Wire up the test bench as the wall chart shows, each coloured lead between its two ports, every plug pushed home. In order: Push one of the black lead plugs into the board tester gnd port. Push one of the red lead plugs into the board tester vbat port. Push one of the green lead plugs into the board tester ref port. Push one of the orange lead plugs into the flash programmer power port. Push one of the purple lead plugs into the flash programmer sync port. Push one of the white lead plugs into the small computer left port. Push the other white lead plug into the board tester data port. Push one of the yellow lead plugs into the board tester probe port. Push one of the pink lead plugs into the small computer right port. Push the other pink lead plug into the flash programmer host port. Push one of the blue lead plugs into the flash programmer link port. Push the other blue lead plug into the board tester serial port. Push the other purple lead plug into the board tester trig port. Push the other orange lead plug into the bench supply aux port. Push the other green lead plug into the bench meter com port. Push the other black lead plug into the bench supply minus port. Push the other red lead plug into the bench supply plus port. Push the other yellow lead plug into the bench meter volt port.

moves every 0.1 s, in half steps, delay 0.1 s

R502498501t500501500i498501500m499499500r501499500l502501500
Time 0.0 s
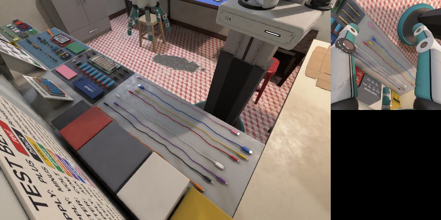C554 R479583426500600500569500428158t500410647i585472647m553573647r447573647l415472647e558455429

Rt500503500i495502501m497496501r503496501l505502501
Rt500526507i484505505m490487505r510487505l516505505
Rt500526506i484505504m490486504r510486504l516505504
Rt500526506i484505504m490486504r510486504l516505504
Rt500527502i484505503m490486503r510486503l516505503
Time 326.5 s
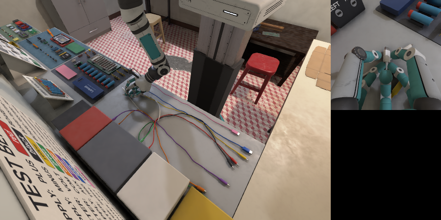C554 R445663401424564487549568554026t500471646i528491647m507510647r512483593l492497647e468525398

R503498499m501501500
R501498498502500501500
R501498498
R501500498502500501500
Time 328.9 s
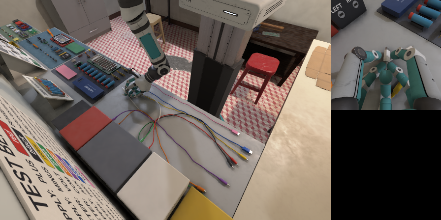C554 R445661400424564488548568555024t500471646i528491647m506508647r512483593l493497646e469523396

R502490501
hold
hold
hold
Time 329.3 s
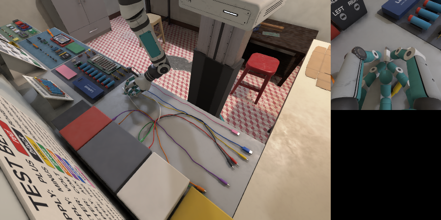C554 R445660400424564488548568555024t500471646i528491647m506508647r512483593l493497646e469522396

R494496498497498501500
R488494492496494501500
R476492483494490500500
R467490478492484499500
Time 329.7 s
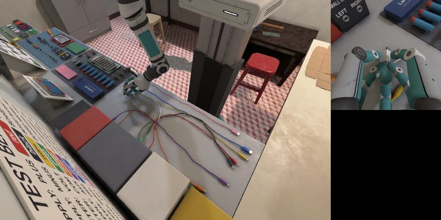C554 R443659398424564485547569555024t500471646i528491647m506508647r512483593l493497646e469521397

R461488472490478499500
R458488468490474499500
R456490468492470499500
R460494469494468498500
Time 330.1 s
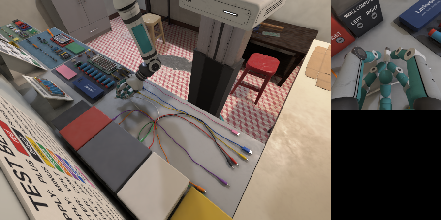C554 R435657391429563469538572558024t500471646i528491647m506508647r512483593l493497646e466518405

R460494469496466499500
R461492472496464501500
R463494472496464501500
R465496473498464499500
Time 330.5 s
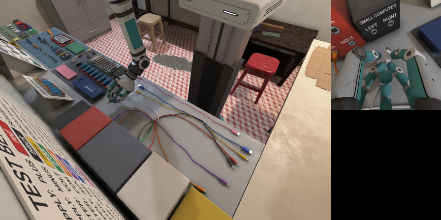C554 R426656384439562450523574563024t500471646i528491647m506508647r512483593l493497646e463516414

R469496474498464499500
R470496477498464499500
R475500481498466499500
R480500485500472500500
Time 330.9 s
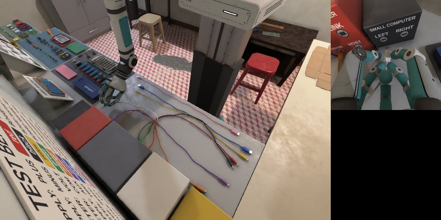C554 R420656377454561436506574567024t500471646i528491647m506508647r512483593l493497646e462516420

R487498489500480500500
R492498493500486500500
hold
hold
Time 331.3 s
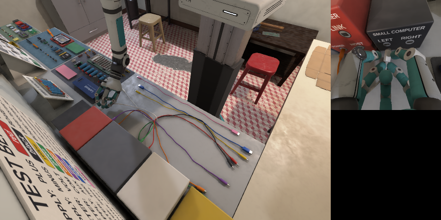C554 R417656375464562430497574567024t500471646i528491647m506508647r512483593l493497646e462518422

hold
hold
hold
R503496499
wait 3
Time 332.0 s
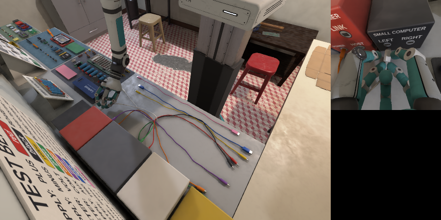C554 R417656375464561430497574567024t500471646i528491647m506508647r512483593l493497646e462518422

R503498499504500506500
R503498499509498511500
R505498498517498519500
R505498498521498524500
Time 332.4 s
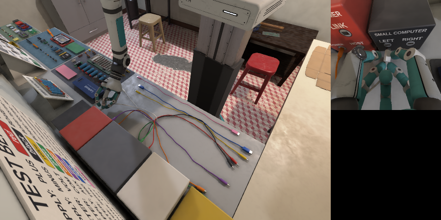C554 R417656375461562432492571570024t500471646i528491647m506508647r512483593l493497646e462518421

R505498498524498527500
R504498499526498528500
R505498498526498528500
R503498497526498528500
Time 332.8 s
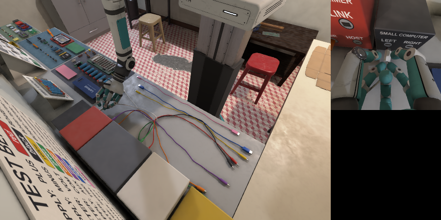C554 R417656374449565443478554581024t500471646i528491647m506508647r512483593l493497646e463515414

R503500497526498528500
R503500497526496528500
R503500497526496528500
R503500497528496529500
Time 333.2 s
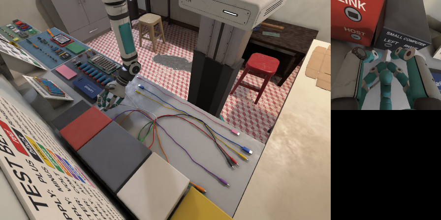C554 R417657374437562454467532589024t500471646i528491647m506508647r512483593l494497646e465516407

R503500497528496529500
R501502496527496526500
R501502498525496526500
R501500498525496526500
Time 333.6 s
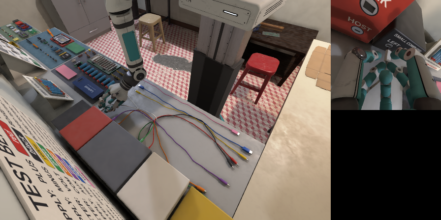C554 R417657373426557464460506591024t500471646i528491647m506508647r512483593l494497646e468519399

R503500499520498522500
R503500499514498515500
hold
hold
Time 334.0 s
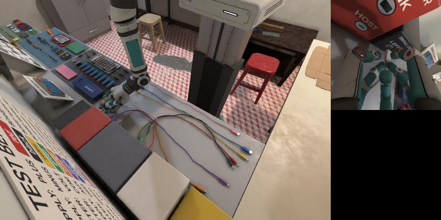C554 R417657373419550469458488590024t500471646i528491647m506508647r512483593l494497646e470523394

hold
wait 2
R499500502
hold
hold
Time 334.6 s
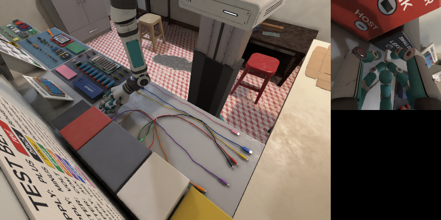C554 R417657373419550469458488590024t500471646i528491647m506508647r512483593l494497646e470524394

R501498503
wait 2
R500498500
R498496499
R499496497
R499498497
